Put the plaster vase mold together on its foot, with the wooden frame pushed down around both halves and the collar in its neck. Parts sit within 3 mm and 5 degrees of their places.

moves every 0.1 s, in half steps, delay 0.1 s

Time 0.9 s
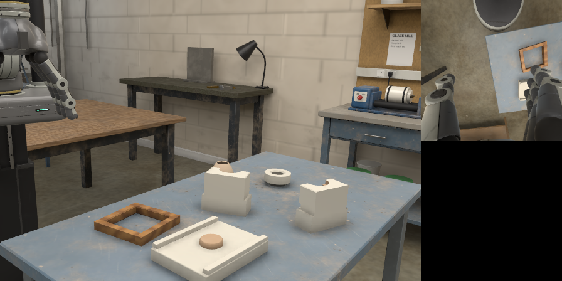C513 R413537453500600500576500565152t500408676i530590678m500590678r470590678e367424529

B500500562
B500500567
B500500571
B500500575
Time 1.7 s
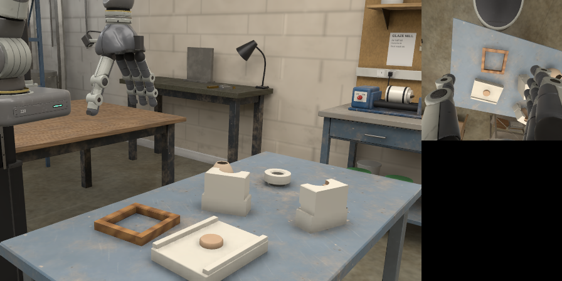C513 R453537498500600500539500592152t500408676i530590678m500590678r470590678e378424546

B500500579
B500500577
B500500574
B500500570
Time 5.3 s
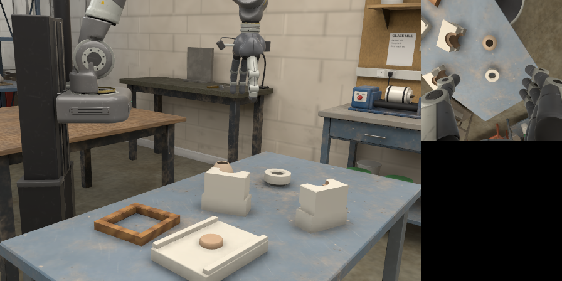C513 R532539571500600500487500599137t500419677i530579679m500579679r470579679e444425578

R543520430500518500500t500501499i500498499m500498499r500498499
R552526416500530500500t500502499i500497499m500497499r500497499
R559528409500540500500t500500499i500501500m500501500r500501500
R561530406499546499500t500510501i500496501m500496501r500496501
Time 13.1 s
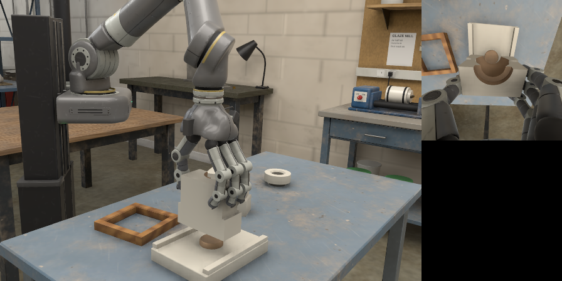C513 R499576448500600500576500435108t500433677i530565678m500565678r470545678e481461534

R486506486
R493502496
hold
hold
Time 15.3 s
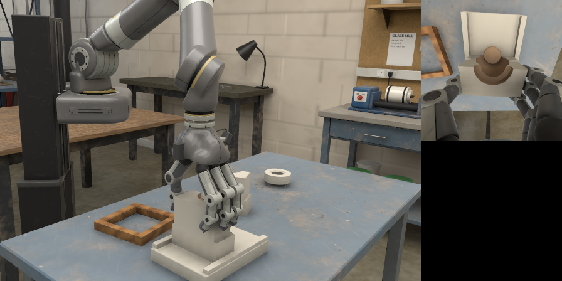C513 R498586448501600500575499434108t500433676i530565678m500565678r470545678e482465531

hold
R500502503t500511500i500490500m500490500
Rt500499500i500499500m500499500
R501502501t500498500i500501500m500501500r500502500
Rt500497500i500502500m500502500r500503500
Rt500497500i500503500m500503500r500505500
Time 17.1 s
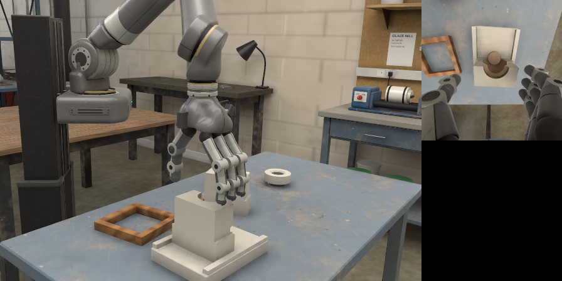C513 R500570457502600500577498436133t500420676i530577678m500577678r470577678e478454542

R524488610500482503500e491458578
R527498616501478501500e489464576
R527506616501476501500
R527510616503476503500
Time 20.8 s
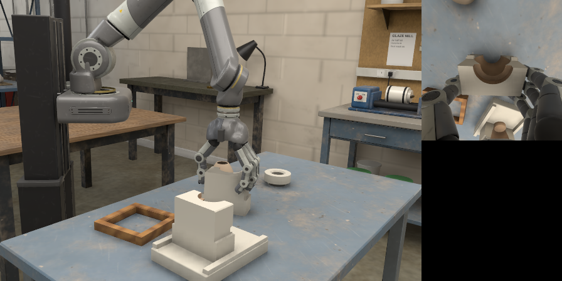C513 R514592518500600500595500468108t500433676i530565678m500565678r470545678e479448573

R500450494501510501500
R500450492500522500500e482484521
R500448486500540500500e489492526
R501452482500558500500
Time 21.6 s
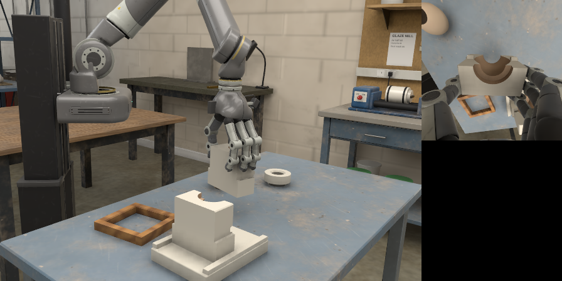C513 R514573510500600500541500409108t500433676i530565678m500565678r470545678e478447582

R500480469500574500500e528530514
R501484467500574500500e531536511
R501488467500572500500e530536507
R501488465499574499500
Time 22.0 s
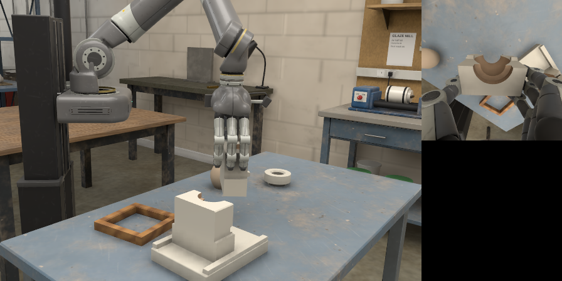C513 R514571502499600500484500401108t500433676i530565678m500565678r470545678e484454585

R500490463499574499500
R498492465499574499500
R498494465500574500500
R501496465500574500500
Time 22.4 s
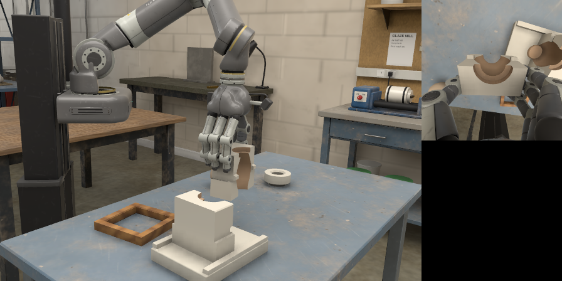C513 R514570495499600500437500422108t500433676i530565678m500565678r470545678e491463584

R501496465499574499500
R501498465499574499500e531552491
R500500466499574499500
R501500465499574499500
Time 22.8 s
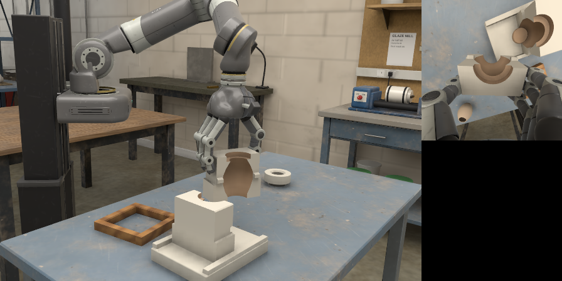C513 R515570488500600500405500470108t500433676i530565678m500565678r470545678e498475581

R500500463500574500500
R501502465500574500500
R501506465499574499500
R500506463499572499500
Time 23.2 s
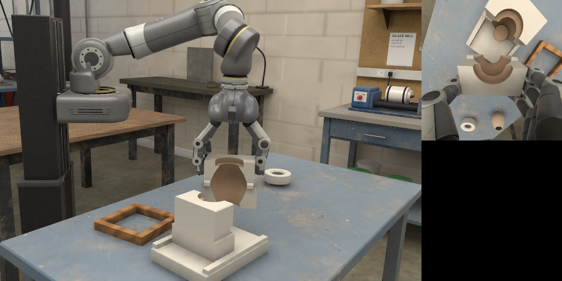C513 R515572478500600501406500534108t500433676i530565678m500565678r470545678e503486576

R500508460499564499500
R500512458499554501500e514552466
R500514463500534500500
R500516472499516499500
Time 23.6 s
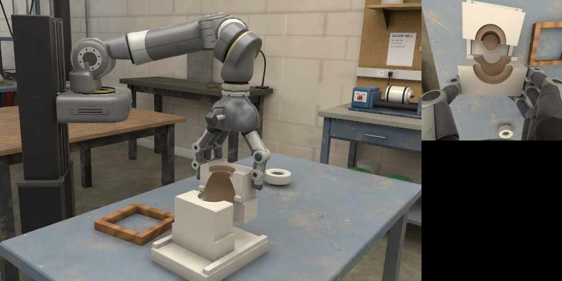C513 R515575471499600501423499564108t500433676i530565678m500565678r470545678e506496568

R498510484499506499500
R500504494
hold
hold
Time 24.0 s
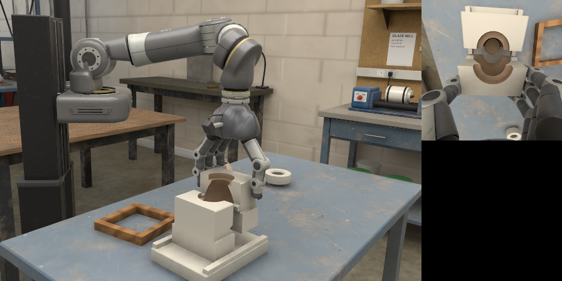C513 R515577468500600501425500566108t500433676i530565678m500565678r470545678e506498566

hold
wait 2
R497498497
R494504494499500501500
R491514492499502501500
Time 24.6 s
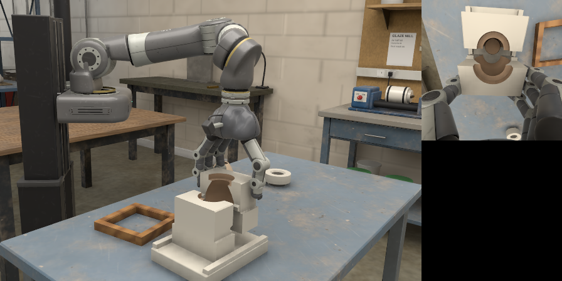C513 R515578468500600500424500566108t500433676i530565678m500565678r470545678e506498566

R491522492500502503500
R494522494
R497518497
R500512500
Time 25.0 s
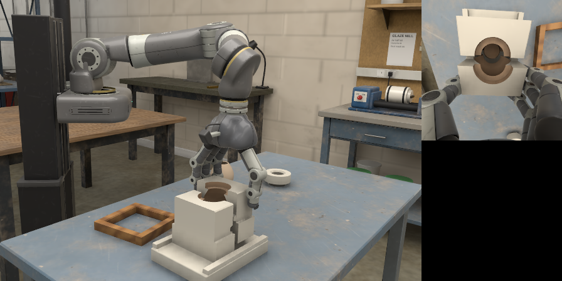C513 R513583466499600500425499566108t500433676i530565678m500565678r470545678e507502564

R501510501
R500506500
R497504497
R494500494
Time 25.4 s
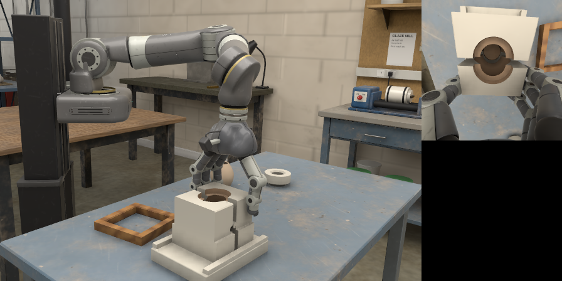C513 R513586466499600500425499566108t500433676i530565678m500565678r470545678e507503563

R493498493
R493496493
R493496493
R494496494
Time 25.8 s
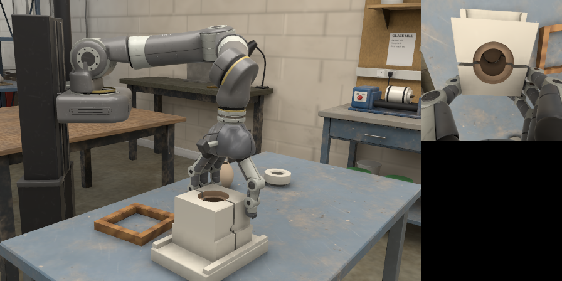C513 R512586464499600501425499566108t500433676i530565678m500565678r470545678e507503562

R494496497
hold
hold
R499502499t500517501i500487500m500485500
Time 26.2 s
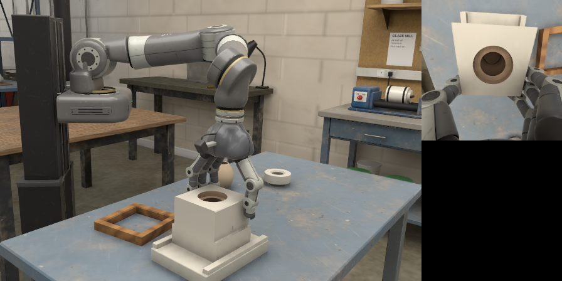C513 R511586464499600500425499566108t500433676i530565678m500565678r470545678e507503561

Rt500506501i500495500m500495500
Rt500499500i500501500m500501500r500501500
Rt500498500i500502500m500502500r500503500
Rt500497500i500503500m500503500r500504500
Rt500496500i500504500m500503500r500505500
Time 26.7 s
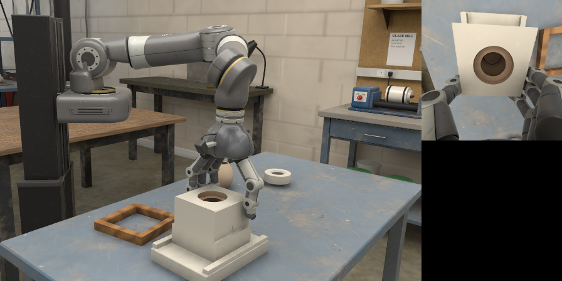C513 R511587464498600500425499566113t500431676i530567678m500567678r470547678e507503561

Rt500489499i500511500m500511500r500520500
Rt500496500i500504500m500504500r500518500
R500496503t500492500i500510500m500510500r500523500
R501484501t500486500i500512500m500510501r500523499
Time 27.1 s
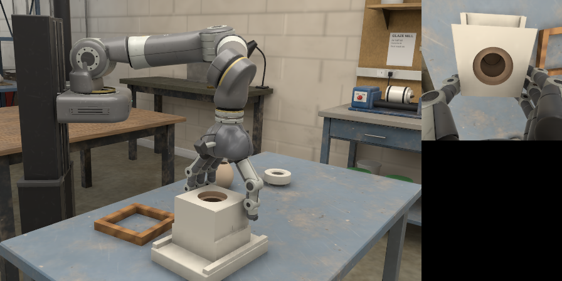C513 R511587464498600500425499566127t500424676i530575678m500574678r470564678e507503561

R500466500t500486501i500510501m500515500r500519500
R497452500t500491501i500505501
R493442504t500498501i500505500r500506500
R480438511t500497499r500504500e493462513
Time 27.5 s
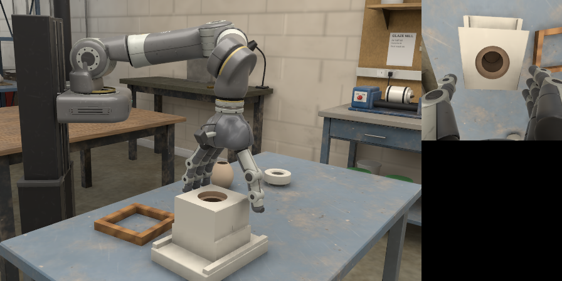C513 R511578464499600500425499566152t500410676i530587679m500590678r470587678e505497562

R452444523501498499500t500497499r500503500e492458523
R427456535501496499500
R408470545500494500500
R397486550501490501500
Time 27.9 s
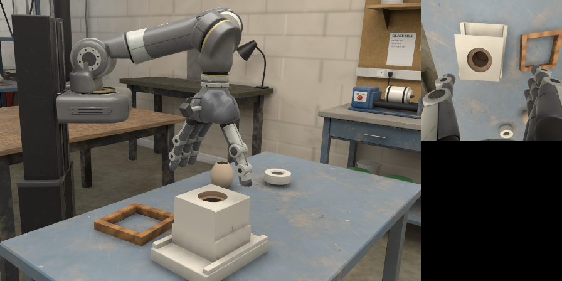C513 R499567470500600500424500565152t500408676i530591678m500591678r470590678e503486570

R392502553501490501500
R392518553501490501500
R397536550501490501500
R407554546500490503500
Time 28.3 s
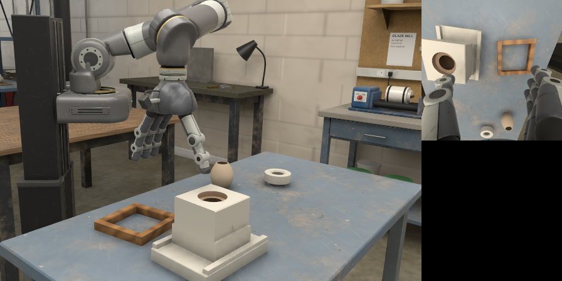C513 R475569482501600500419501558152t500407676i530591678m500591678r470590678e500479575

R423572539500490503500e508522494
R441580529501492501500e514536480
R463580517501494501500
R480568509
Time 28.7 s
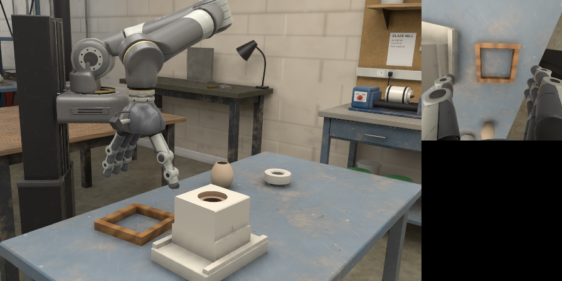C513 R459587490501600500415500552152t500407676i530591678m500591678r470590678e503485572

R490552504499498501500
R494536503
R499520501
R500508500
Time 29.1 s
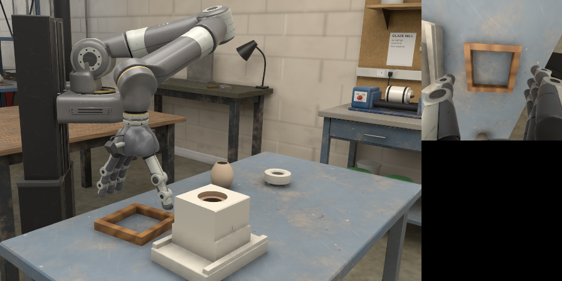C513 R458596490500600500414500551152t500407676i530591678m500591678r470590678e505491570

hold
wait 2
R500502500
R500508500
R500518500
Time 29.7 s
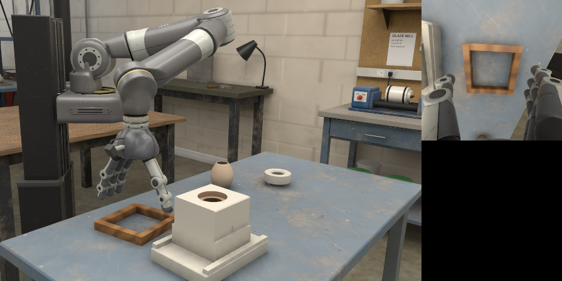C513 R458597490500600500414500551152t500407676i530591678m500591678r470590678e505492569

R501528499
R501534499
R500534500
R499530501
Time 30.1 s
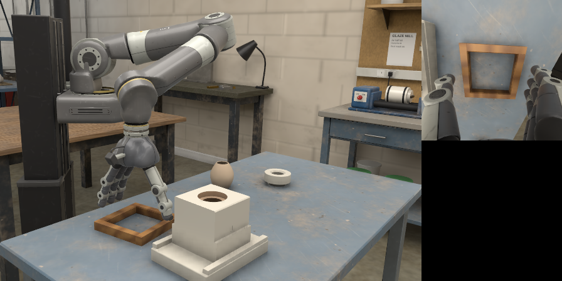C513 R458603490500600500414500551152t500407676i530591678m500591678r470590678e506497568

R500526500
R500522500
R500518500t500505500i500496500m500495500r500496500
R500512500t500513500i500488500m500488500r500488500
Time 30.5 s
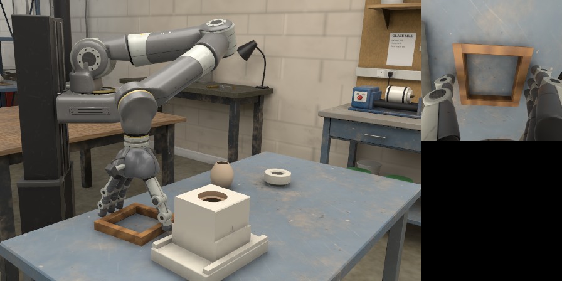C513 R458609490500600500414500551152t500408676i530591678m500590678r470590678e507501567

R500506500t500512500i500489500m500488500
Rt500503501i500501500m500501500r500501500
Rt500509505i500500502m500499502r500500502
Rt500518507i500494504m500493504r500494504
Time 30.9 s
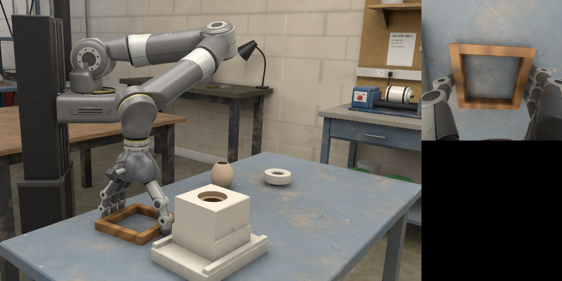C513 R458610490500600500414500551150t500412675i530586678m500585677r470585678e507501566

Rt500524507i500488504m500487504r500488504
hold
Rt500523505i500488503m500486503r500488503
R499502501
R499498501m500487503
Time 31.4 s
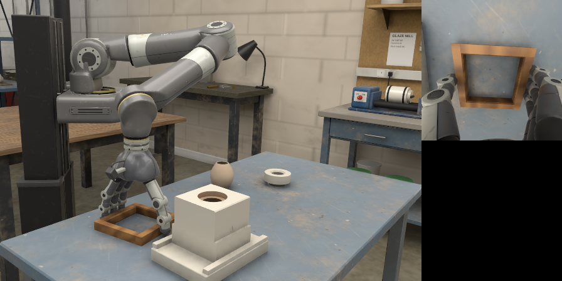C513 R458610490500600500414501551147t500414677i530584679m500584678r470584679e507501567

R499492501
R500476500
R501458499e496474510
R504436499e492460514
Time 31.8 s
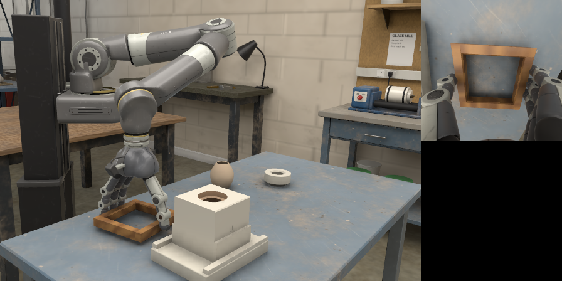C513 R458605490500600500414500551147t500414677i530585679m500584678r470584679e506497568

R507416496501502501500
R514402489501506501500
R525396480500506500500
R539400471500508500500
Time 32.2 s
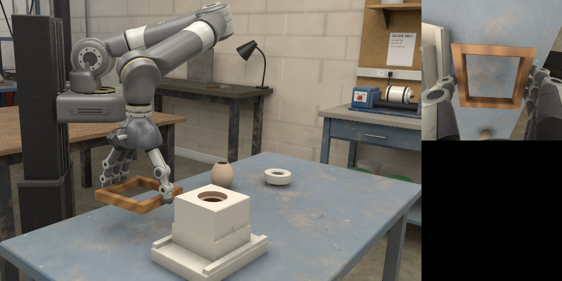C513 R461584488500600499416500554147t500414677i530585679m500584678r470584679e502484572

R552410461500508500500
R567426448503508500500
R579442440503508500500e500500475
R584460434500508500500
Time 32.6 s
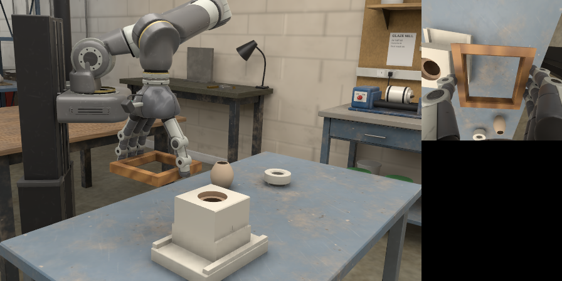C513 R475567477499600500420499559147t500414677i530585679m500584678r470584679e501479571

R589478436499508499500
R586492438499508499500
R580502441499508499500
R567510448
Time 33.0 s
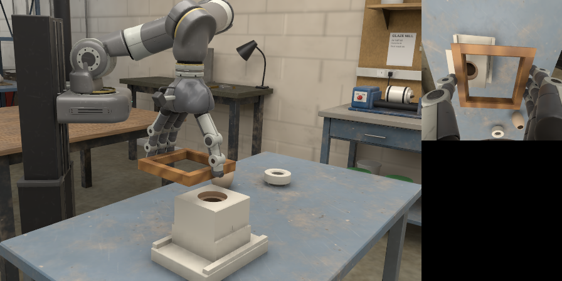C513 R494564463498600500424499565147t500414677i530585679m500584678r470584679e502485561

R555514458500502497500
R539516471
R527518481
R514514491
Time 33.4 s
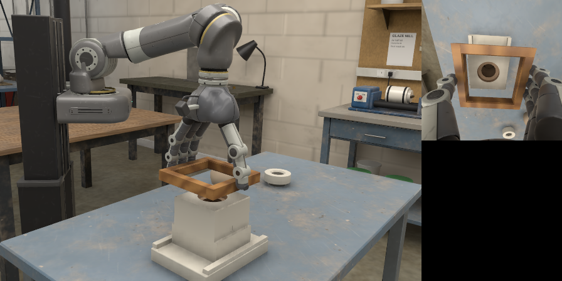C513 R504568456499600501424498566147t500414677i530585679m500584678r470584679e503490554

R504506499
R499502499
R497500500499500499500
hold
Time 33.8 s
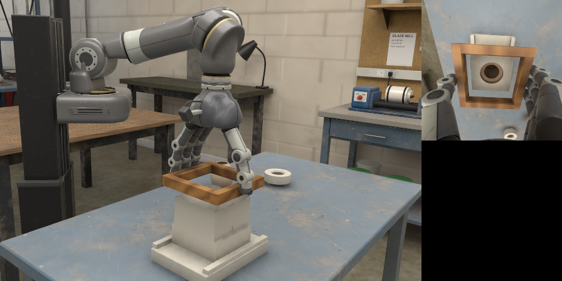C513 R504569455500600500424500565147t500414677i530585679m500584678r470584679e503491554

R501498501
hold
hold
hold
R500504500
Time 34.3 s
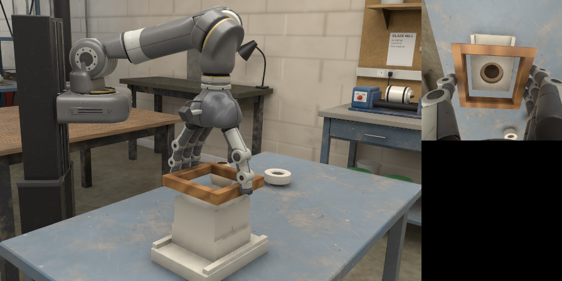C513 R504569456500600500424500565147t500414677i530585679m500584678r470584679e503491554

R500510500
R500518500499500499500
R500524500
R499524501
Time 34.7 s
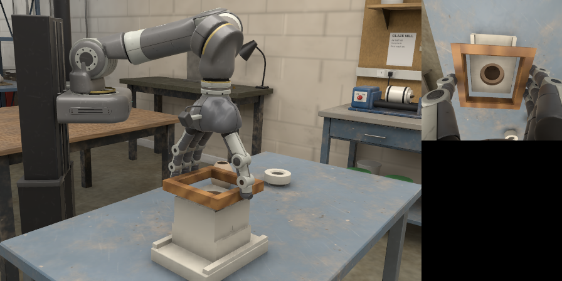C513 R504573456500600499424501565147t500414677i530585679m500584678r470584679e503493554

R499522501t500522505m500486504
R499526501
R500532500e506526500
R500540500e507534501
